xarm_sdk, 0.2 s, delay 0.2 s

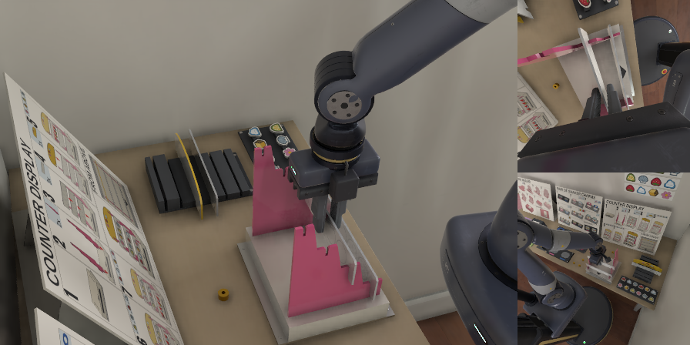R 354 -77 116, 0 0 -100, -99 -13 0, 14. Base. Camera 591 583 788, -15 -75 -65, -98 18 3
arm.set_servo_cartesian([354.1, -77.1, 115.7, 179.8, -0.2, -82.4])
arm.set_gripper_position(111)
base.move(0.0, 0.0, 0.0)

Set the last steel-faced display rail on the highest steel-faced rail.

arm.set_servo_cartesian([353.4, -93.5, 151.4, 179.8, -0.2, -82.5])
base.move(0.0, 0.2, 0.0)
